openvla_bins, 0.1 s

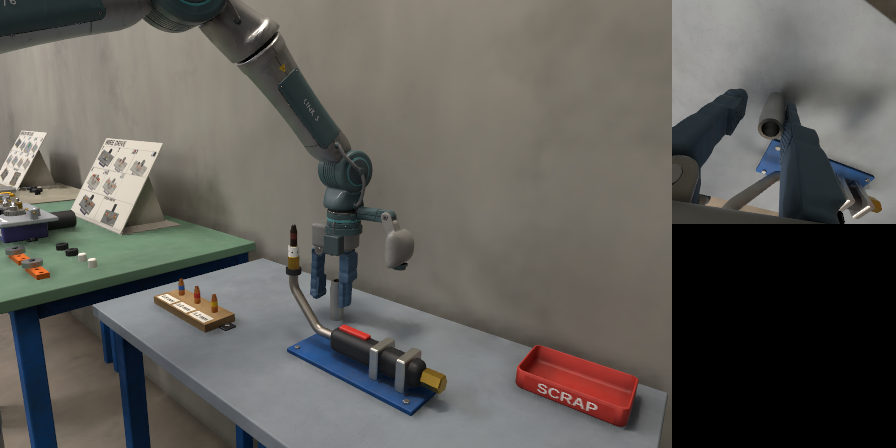R 12 145 821, -1 98 22, 85 13 -51, 46. Camera 369, 2 -97 -22

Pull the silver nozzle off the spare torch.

129 113 124 128 128 128 129
